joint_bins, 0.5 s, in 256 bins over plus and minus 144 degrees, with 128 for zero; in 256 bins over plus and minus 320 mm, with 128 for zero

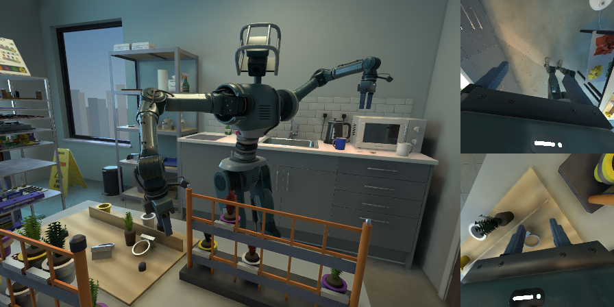R joints 83 108 -120 85 106 -62 -111, 170 -609 99, -6 20 -98, 98 -15 -9, 50. L joints -21 125 33 89 122 -97 18, 419 405 485, 0 0 -100, 0 -100 0, 110. Torso joints 483. Base. Camera 759 -928 482, -68 70 -22, 71 70 3

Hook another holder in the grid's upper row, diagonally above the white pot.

130 117 113 106 148 124 94 115 128 128 128 128 128 128 128 255 128 128 128 128
